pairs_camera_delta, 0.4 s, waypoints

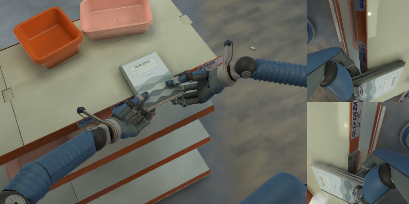R 75 -69 1363, -100 5 3, 5 49 87, 24, tips 25 56 196, 37 107 200, 8 106 199, -21 103 193. L -41 -12 1340, 62 -70 35, -5 -49 -87, 24, tips 24 -55 197, 37 -106 199, 7 -104 199, -22 -101 193. Camera 1523, -8 -53 -85

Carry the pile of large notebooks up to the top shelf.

R: position x=+0 y=+5 z=+7 rotation rx=-1.4 ry=+0.7 rz=-0.5 grip=-15 thumb thumb_x=+0 thumb_y=+18 thumb_z=-6 index index_x=+0 index_y=-15 index_z=-4 middle middle_x=+0 middle_y=-5 middle_z=-2 ring ring_x=+0 ring_y=-3 ring_z=-1 | L: position x=+2 y=+4 z=+6 rotation rx=-1.8 ry=+0.8 rz=-0.2 grip=-15 thumb thumb_x=+0 thumb_y=-19 thumb_z=-6 index index_x=-1 index_y=+15 index_z=-4 middle middle_x=+1 middle_y=+5 middle_z=-2 ring ring_x=+0 ring_y=+5 ring_z=-2
